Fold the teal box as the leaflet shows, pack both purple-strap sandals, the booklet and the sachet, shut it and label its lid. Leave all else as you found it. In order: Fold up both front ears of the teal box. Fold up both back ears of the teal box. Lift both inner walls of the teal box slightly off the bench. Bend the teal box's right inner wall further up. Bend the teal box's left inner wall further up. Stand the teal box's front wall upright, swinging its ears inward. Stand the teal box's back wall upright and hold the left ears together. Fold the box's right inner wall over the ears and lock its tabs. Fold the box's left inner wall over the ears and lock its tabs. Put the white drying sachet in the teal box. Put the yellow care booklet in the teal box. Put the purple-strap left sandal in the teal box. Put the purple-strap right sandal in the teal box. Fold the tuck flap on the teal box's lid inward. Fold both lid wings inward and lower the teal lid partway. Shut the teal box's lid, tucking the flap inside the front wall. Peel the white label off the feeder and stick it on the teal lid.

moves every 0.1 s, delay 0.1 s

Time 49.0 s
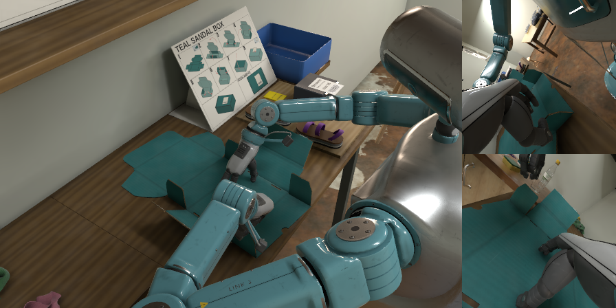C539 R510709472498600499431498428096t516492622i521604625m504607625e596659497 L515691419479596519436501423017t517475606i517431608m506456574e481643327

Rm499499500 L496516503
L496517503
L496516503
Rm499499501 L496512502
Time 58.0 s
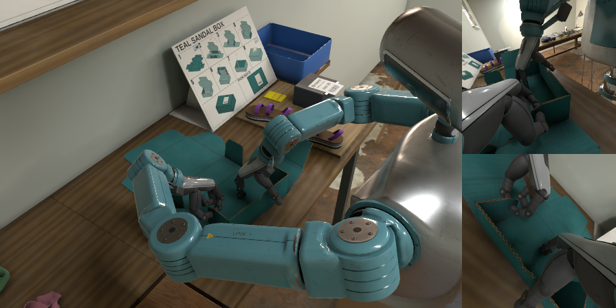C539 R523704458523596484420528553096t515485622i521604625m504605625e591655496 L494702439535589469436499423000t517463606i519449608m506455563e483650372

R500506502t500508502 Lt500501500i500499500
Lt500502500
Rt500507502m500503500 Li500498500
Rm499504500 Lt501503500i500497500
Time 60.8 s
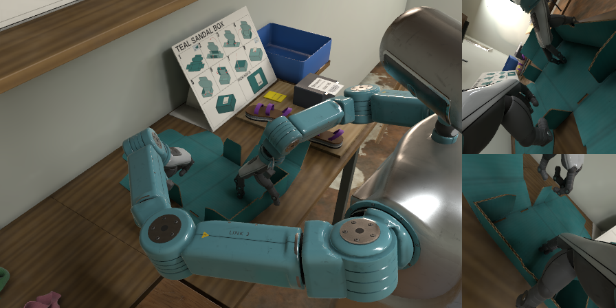C539 R522704458522596485420527554096t515492623i521604625m504609625e591656496 L466692462478596519436501423017t517475606i517430608m506457574e481644369

L500501501
hold
Rm500503501
Rt500501501
Rm500502501
hold
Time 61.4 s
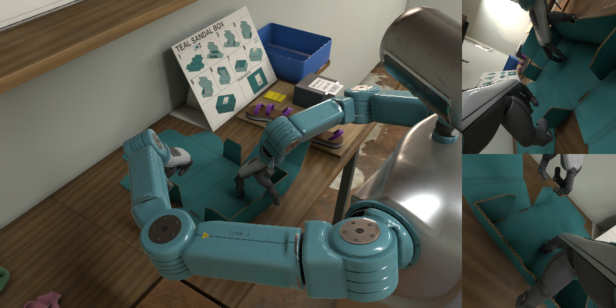C539 R522704458522596485420526554096t515491623i521604625m504608625e591656496 L467692462478596519436501423017t517475606i517430608m506457574e481644369

hold
Rt501502500m500502500
hold
Rm500501500
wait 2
Rm500501500
hold
Rm500500501
Rt499501500
L498502502
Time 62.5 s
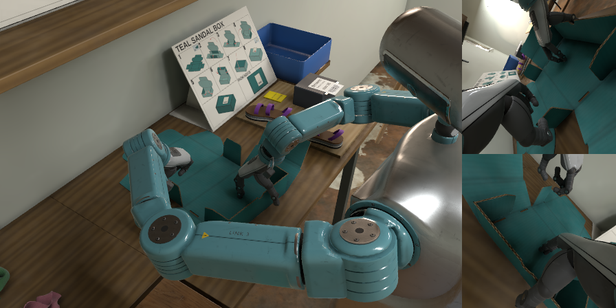C539 R522704458522596485420526554096t516491623i521604625m504608625e591656496 L467692462478596519436501423017t517475606i517430608m506457574e481644369

Rm499499501 L495505505500501500500
L493509507
L492511507500501500500
L494513507500501500500
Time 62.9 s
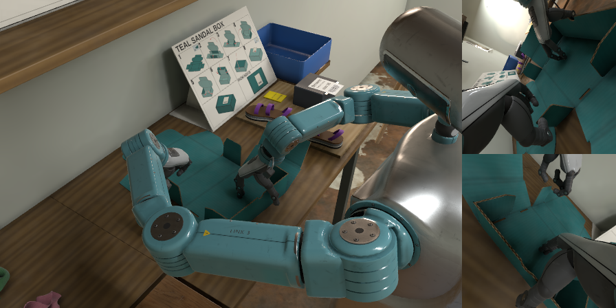C539 R522704458522596485420526554096t516492623i521604625m504607625e591656496 L465695464478596520435501424017t517475606i517430608m506457574e482646373

R502506500m500499501 L495515505
L497512503
Rm500498501
hold
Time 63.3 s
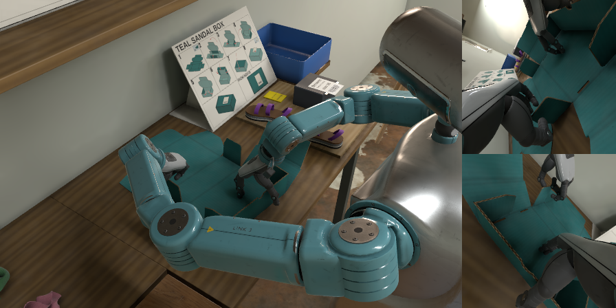C539 R522704458522597485420526554096t516492623i521604625m504607625e591656496 L463699466479596520434501424017t517475606i517430608m506457574e484648376

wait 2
Lt500497500i500504500
Rm500497501 Lt501495500i501505500
Li501505500
Li501505500
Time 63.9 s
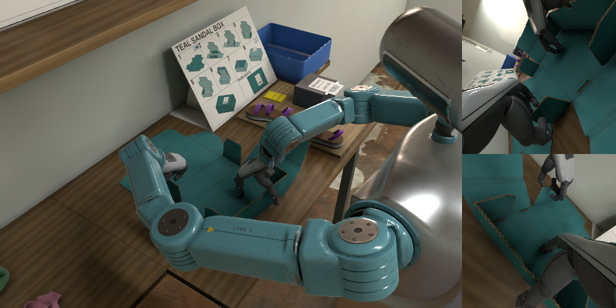C539 R522704458522597485420526554096t516492623i521604625m504607625e591656496 L463699466478596520435501424012t517472606i517434608m506457574e484647376

Li500505500
Lt500499500i500505500
Lt500498500i500505500
Rm500496501 Lt500497500i501505500
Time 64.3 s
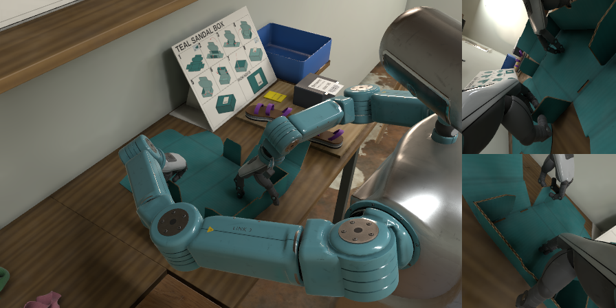C539 R522704459522597485420526554096t516492623i521604625m504607625e591656496 L463699466478596520435501424007t518470606i518439608m506457574e484647376

Lt500496500i501505500
Lt500496500i501505500
Rm500496502 Lt500496500i500505500
Lt500497500i500504500
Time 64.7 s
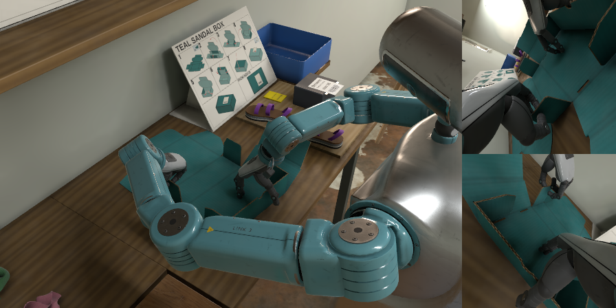C539 R522704459522596485420526554096t516492623i521604625m504607625e591656496 L463699466478596520435501424000t518466607i519445608m507457574e484647376

Lt500501499i500501499
Lt500496497i501505496m500500498
Lt502488492i503511491m500500497
Lt503480488i504517487m500500497
Rm500496501 Lt503481488m500500497
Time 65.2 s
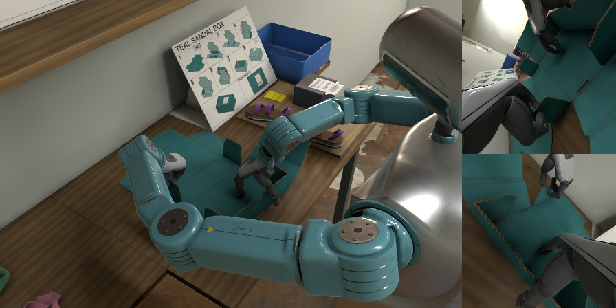C539 R522704459522597485420526554096t516492623i521604625m504607625e591656496 L463699466478596520434501424000t518464605i519449606m507457572e484648376

Lt503480488i504518487m500500497
Lt503480487m500500497
Rm500495502 Lm500500497
Li505519485m500500497
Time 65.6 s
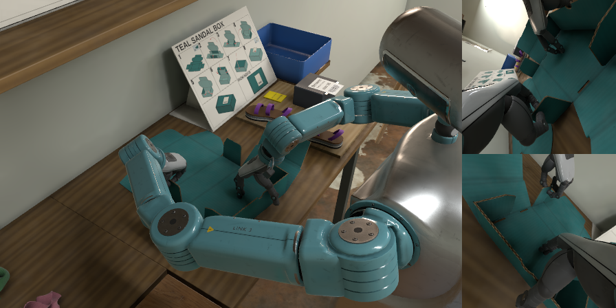C539 R522704459522597485420526554096t516492623i521604625m504607625e591656496 L463699466479596520434501425000t518463606i520449607m507456569e484647376

L501499498
L504496495501500501500m500500497
Rm499495501 L508494492501500502500
L512493490501500502500
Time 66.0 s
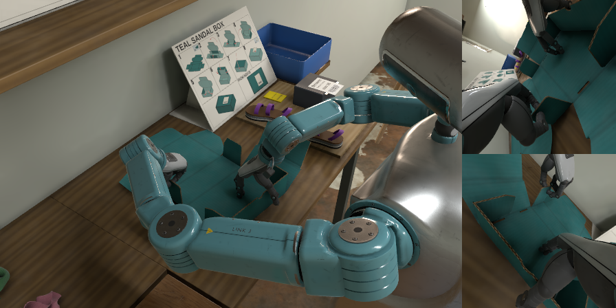C539 R522704459522597485420526554096t515492623i521604625m505606626e591656496 L464698464478595521434501425000t518463606i519450608m507456565e482648372

L514493489501499503500t503479485m500499498
Rt501501500m498498501 L516494487501499506500
Rm498500501 L518496485503498511500
Rt502501501m498502501 L520499485506498514500
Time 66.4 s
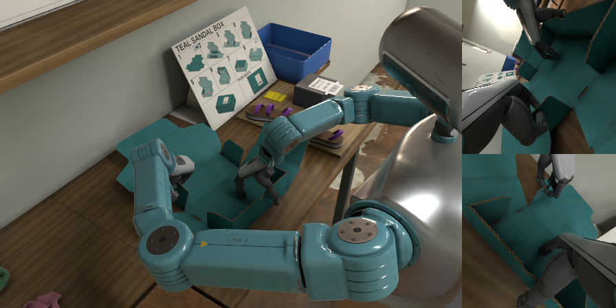C539 R522705458522596485420527553095t515492622i521604625m505601626e591656496 L470696459470593522436497424000t518463606i519450608m507455563e479647361

Rm498505500 L521502485508498516500e496498468
Rt502501501m498507500 L521508484508498516500
Rm498508500 L520514485508497515500
Rm498509499 L518518485507497514500
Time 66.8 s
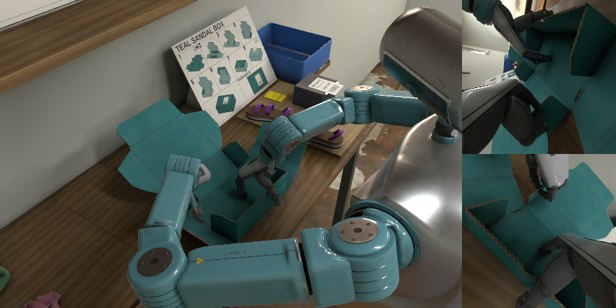C539 R523704458522596485420527553096t515491623i521604625m505600626e591656496 L477695454448579532440492420000t517463606i519449608m507455563e479648349

Rm497510499 L513521487506498512500
Rm497510499 L508522490506498510500
Rt501501500m497510499 L504521493507499510500
Rm498511499 L500520495508499510500
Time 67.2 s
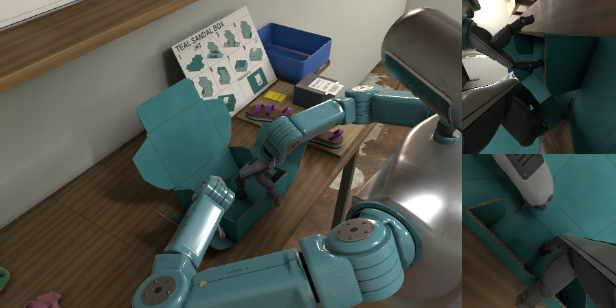C539 R523704458522596485420527553096t516492623i521604625m504603626e591656496 L483697450434564539444492418000t516462605i519449608m507455562e482657342

L497520496509499511500
Rm498511498 L495519498509499511500
Rm498511498 L493518499506499509500t504480488
L493516500503499506500
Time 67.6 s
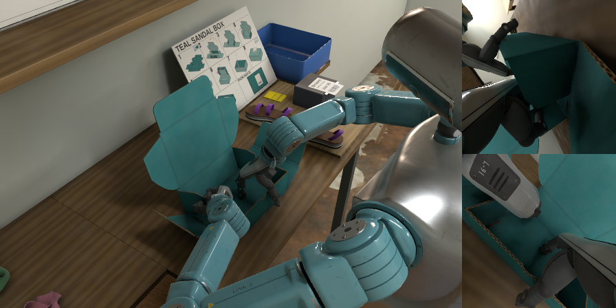C539 R523704458522596485420527553096t517493623i521604625m504607625e591656496 L484699449425546548445496417000t516462604i519449608m507455562e487666337

L493514500501499503500
Rt499500500
Rm499503500
Rm499501501
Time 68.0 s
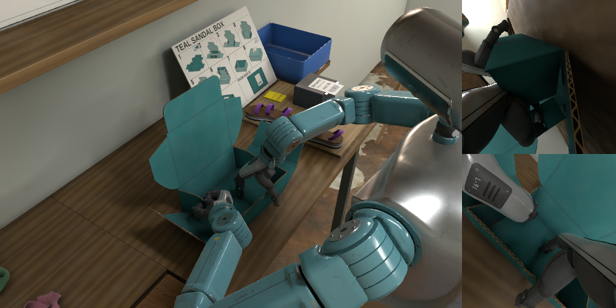C539 R523704458522596485420526554096t517492623i521604625m503612624e591656496 L483700449423541549445497416000t516462605i519449609m507455562e488668337

Rm499500501
Rt499501500m499499501
Rm499499501
Rm500498501
Rm500497501
Rt499500500m500496502
Rm500495502
Rm500495502
Rm500494502
Rm499493502
R501497500
R502483500m499492502e497488503
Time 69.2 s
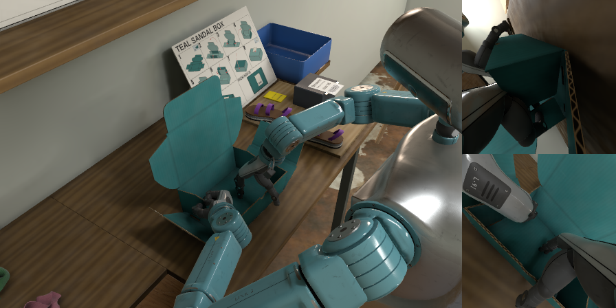C539 R522704458522596485420526554096t516491623i521604625m504610625e591656496 L483700449423541549445497416000t516462605i519449609m507455562e488668337

R501464500498499498500t499499501m500496501e496479505
R502450500499499499500t500497500m501501499e495474505
R503450507499490503500t500496500m501503499 L495510500
R504461518498476508500
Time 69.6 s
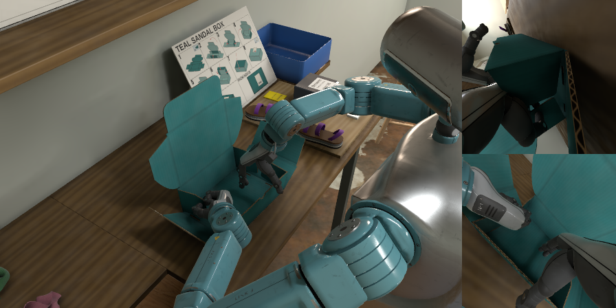C539 R524688458523596485419528551096t515490623i521604625m504604626e591646499 L483700449423541549445497416000t516462605i519449609m507455562e489667337

R505474528498467512500
R506483533498463514500
R506487534497461514500
R505489534497460515500
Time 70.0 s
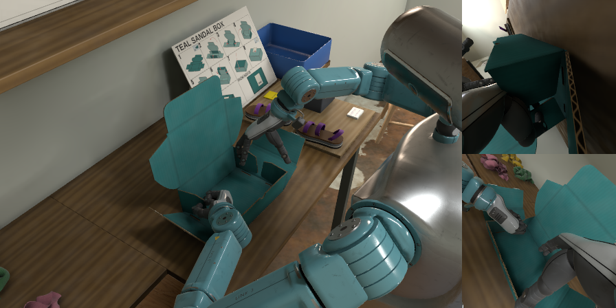C539 R526677470511599491401512506096t515488623i522604625m504606626e609645509 L483700449423541549445497416000t516462605i519449609m507455562e489667337

R505489535498461515500
R505490535498461515500
R505489535498460515500
R505490535498460515500
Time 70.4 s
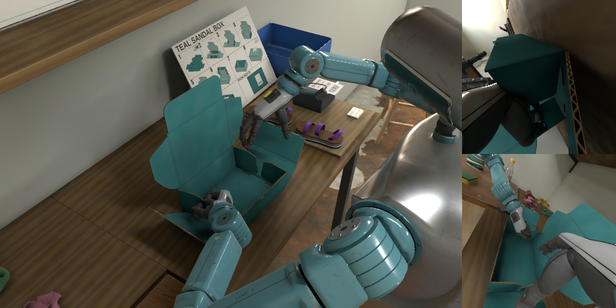C539 R528672484495599489414490450096t515488623i522604625m504606626e618647511 L483700449423541549445497416000t516462605i519449609m507455562e489667337

R504492526498470511500
R501497511499486505500
hold
hold
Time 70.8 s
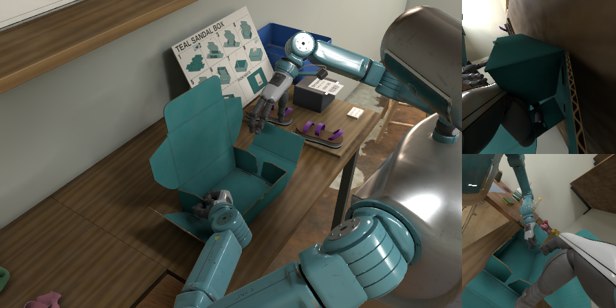C539 R530669492486598483437478425096t515488623i522604625m504606626e615647510 L483700449423541549445497416000t516462605i519449609m507455562e489667337

hold
hold
R498502501
hold
R498502501
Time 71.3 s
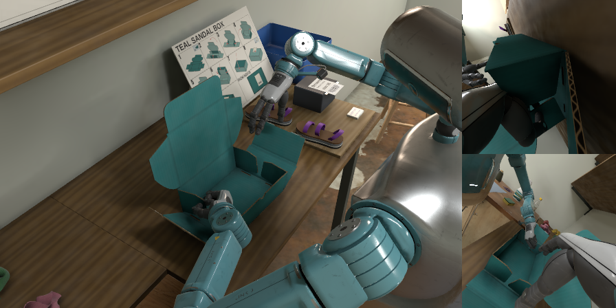C539 R530669492486598484437479425096t515488623i522604625m504606626e615647510 L483700449423542549445497416000t516463605i519449609m507455562e489667337

hold
hold
R500501502t500503501i500499500
R504502508t500511502i500494501m500494500
R509502514t500516501i500489500m500489499
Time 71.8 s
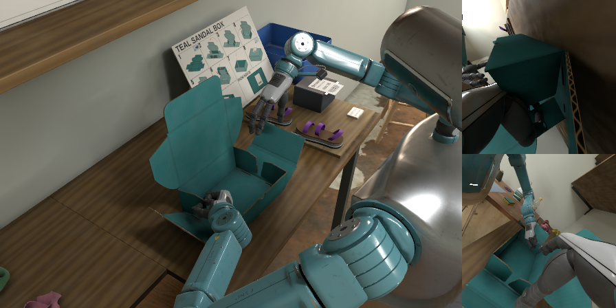C539 R530669494487598484437479425096t515491624i521600626m504605626e616648510 L483700449423542549445497416000t516462605i519449609m507455562e489667337

R514503521499500501500m500489499
R517503525t500509500m500489500
R518503527t500510500i500494499m500487501
R518503527499500500500t500513500i500489500m500488500
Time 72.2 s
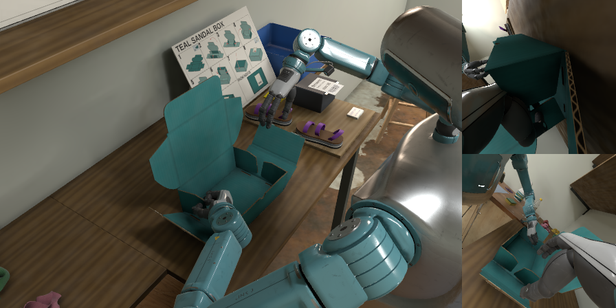C539 R538670503485597483437478425069t515506625i521591625m504590625e621648511 L483700449423542549445497416000t516463605i519449609m507455562e489667337

R519504526i500487500m500488500
R519505526499500500500t500503500i500489500m500495500e512496503
R517507525499500501500t500502500i500495500m500495500
R515511523498500502500t500502500m500499500
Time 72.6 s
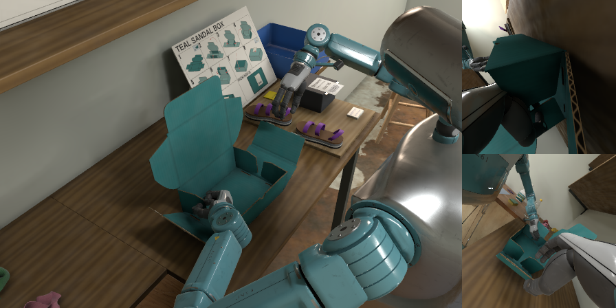C539 R546672514484597481438476426048t515515625i521577625m504579625e626647512 L483700449423542549445497416000t516463605i519449609m507455562e489668337

R511518517497500502500t501514498i500493499m500495499
R507522512496500503500t500501500i500499500m500498500
R503524506496500503500t500508498i500494499m500495499
R500524502496500503500t499494501i500503501m500500501
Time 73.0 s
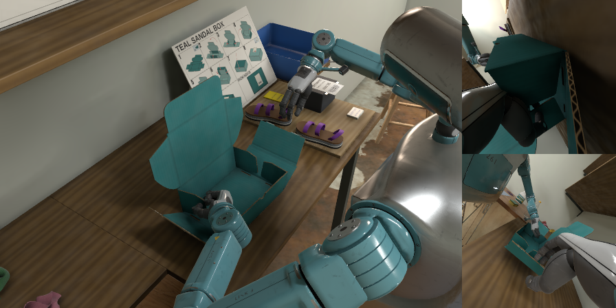C539 R550680519480595476439469427038t515521624i521574625m504576625e628651511 L483700449423542549445497416000t516463605i519449609m507455562e489667337

R498522500497500503500m500501500
R497521499497500502500
R497520499497500502500i500501500
R497519499498500502500
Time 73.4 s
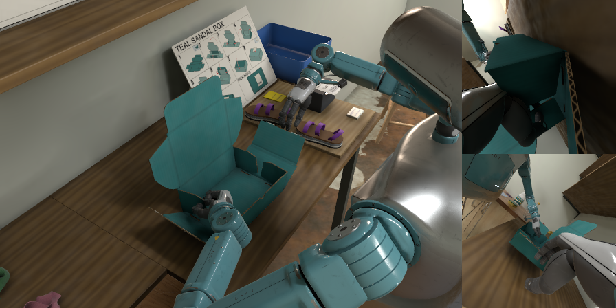C539 R549689518476593471440463429044t515517625i521576626m504576625e628656509 L483700449423542549445497416000t516463605i519449609m507455562e489667337

R498513499499500501500
hold
hold
hold
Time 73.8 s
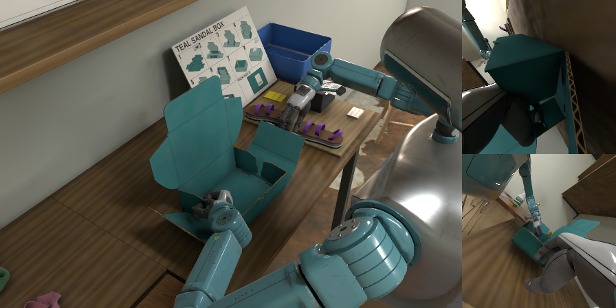C539 R549692518475592471441461429044t515517625i521576626m504577625e627657508 L483700449423542549445497416000t516463605i519449609m507455562e489667337

hold
hold
R499500501
R499499501
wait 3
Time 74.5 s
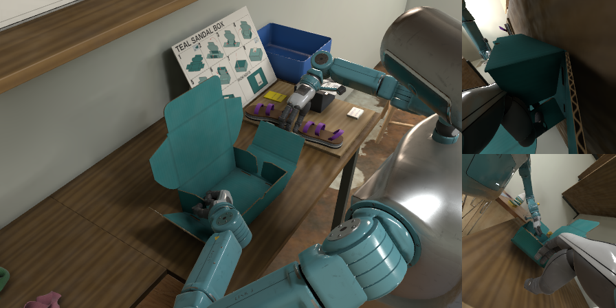C539 R549692518475592471441462429044t515517625i521576626m504577625e627657509 L483700449423542549445497416000t516463605i519449609m507455562e489667337

L494512500497500498500
L494515500496500497500
L495514500497499498500
L496513499498499499500
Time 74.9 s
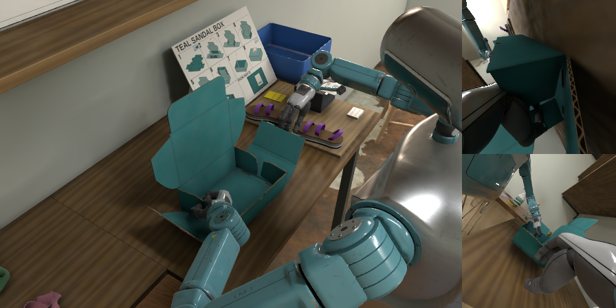C539 R549692518475592471441462429044t515517625i521576626m504577625e627657509 L483701449425545548445496417000t516463605i519449609m507455562e488666337

hold
hold
hold
L494511500500499503500
L495511500501499504500
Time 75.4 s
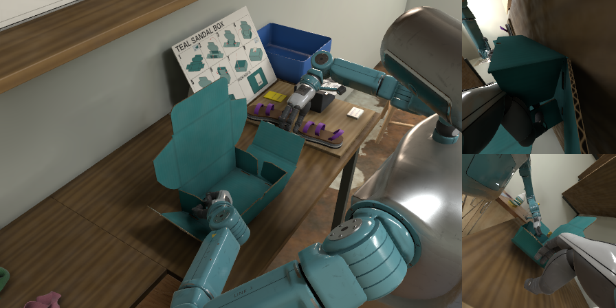C539 R549692518475592471441462429044t515517625i521576626m504577625e627657509 L483701449425546547445496417000t516463605i519449609m507455562e488666337

hold
L495512500501500502500
hold
hold
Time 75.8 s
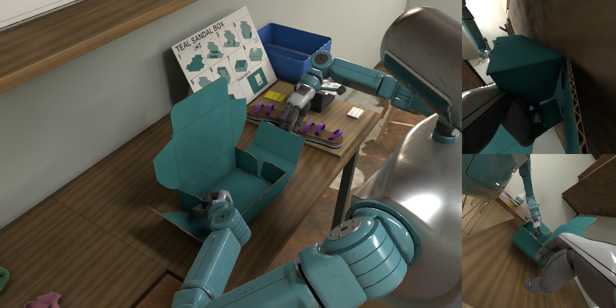C539 R549692518475592471441462429044t515517625i521576626m504577625e627657509 L483701449425545548445497417000t516463605i519449609m507455562e488667337

hold
L494512499502499504500
L494512499503499505500
L495512499502500505500
hold
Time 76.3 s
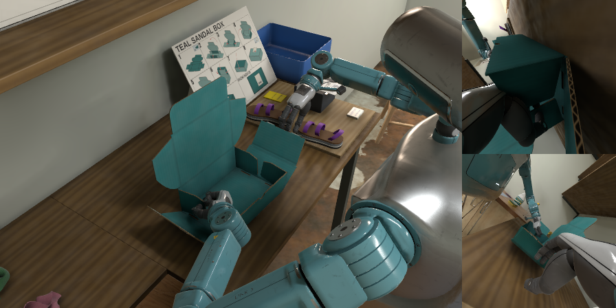C539 R549692518475592471441461429044t515517625i521576626m504577625e627657509 L483701449424543548445497416000t516463605i519449609m507455562e488667337

hold
hold
L495514499
L495515499
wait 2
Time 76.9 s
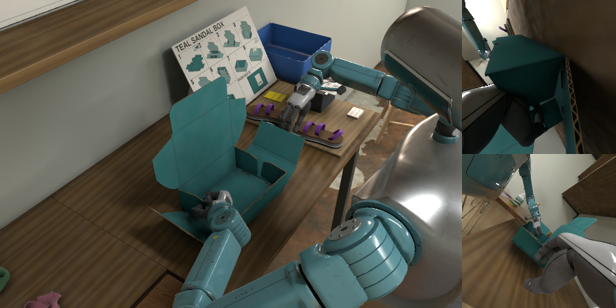C539 R549692518475592471441461429044t515517625i521576626m504577625e627657509 L483701449424544548445496417000t516463605i519449609m507455562e488667337

R500491503501500499500t501495500i500505500m500505501
R502478504503501497500t501490500i500511500m500510501
R500465502505501495500t500485500i500516500m500515500e507480507
R496459496506502494500t500482500i500517500m500517500e503476509
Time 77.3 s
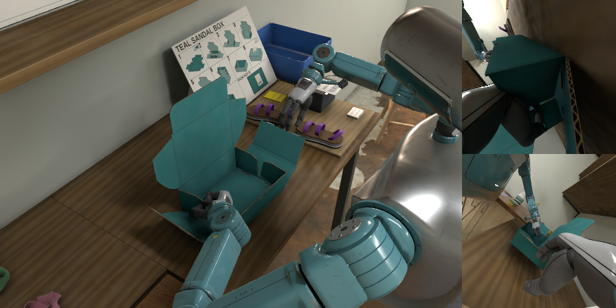C539 R550683519478594475439467428062t515509625i521586626m504586626e629652510 L483701449424544548445496417000t516463605i519449609m507455562e488667337

R487462483506506492500t500482499i500516500m500518500
R478471469505510491500t500485498i500511499m500515500
R473483458504516490500i500508498
R471494453502521490500m500504499
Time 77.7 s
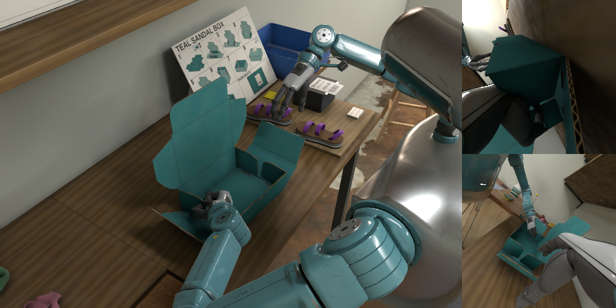C539 R543671507489598485425482436096t515489623i521601626m504605626e629646512 L483701449424544548445496417000t516463605i519449609m507455562e488667337

R471498451502523490500
R470499451501524490500
R470500451501525490500
R472501452501525490500
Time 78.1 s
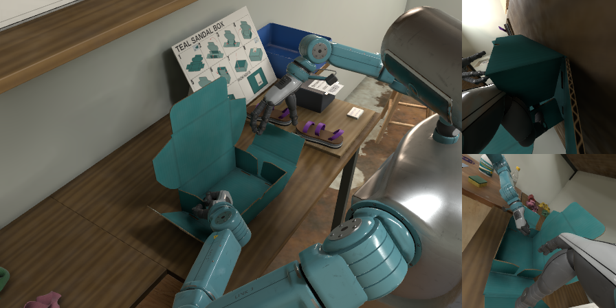C539 R532670486500600491406496465096t515488623i521601626m504606625e621644512 L483701449424544548445496417000t516463605i519449609m507455562e488667337

R477506457502525490500e462489494
R482512464502526489500
R487516471501527490500
R491518475501526490500
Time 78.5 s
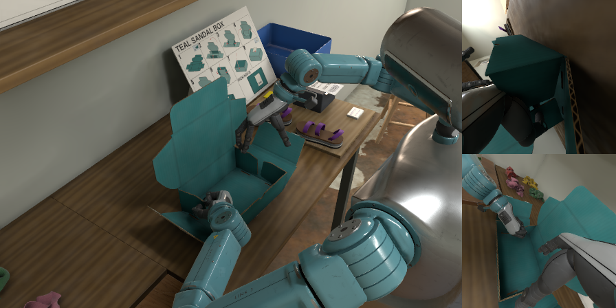C539 R525674470512599492401512503096t515488623i521601626m504606625e605641508 L483701449424544548445496417000t516463605i519449609m507455562e488667337

R493520478501525490500
R494521479501525490500
R494522480502524491500
R494525482502521492500
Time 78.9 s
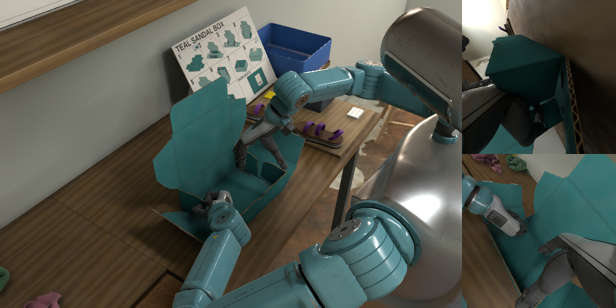C539 R523682461522597487411525538096t515488623i521601626m504606625e592642501 L483701449424544548445496417000t516463605i519449609m507455562e488667337

R495528488501514495500
R497530496500506497500
R498530500
R498529501
